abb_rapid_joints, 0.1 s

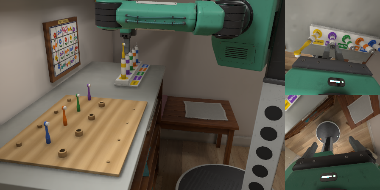R joints 117 46 -75 138 -52 97 -83, 302 -158 336, 0 0 -100, 0 -100 0, 110. L joints 92 32 -90 99 91 -91 89, 588 111 155, 0 0 -100, 38 -92 0, 18. Torso joints 650. Base. Camera -154 1152 426, 49 -79 -38, -85 -53 2
T_ROB_R: MoveAbsJ [117.1,45.6,-75.5,138.1,-52.0,97.1,-82.5], vmax, fine, tool0;
T_ROB_R: g_MoveTo 110.0;
T_ROB_L: MoveAbsJ [91.6,31.8,-89.9,98.7,91.4,-90.7,89.3], vmax, fine, tool0;
T_ROB_L: g_MoveTo 17.6;
Set_torso [650.3];
Set_base [0.0,0.0,0.0];

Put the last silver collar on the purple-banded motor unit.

T_ROB_L: MoveAbsJ [91.2,31.7,-90.1,98.7,90.9,-90.4,89.4], vmax, fine, tool0;
T_ROB_L: g_MoveTo 0.0;
Set_base [-0.1,0.1,0.0];
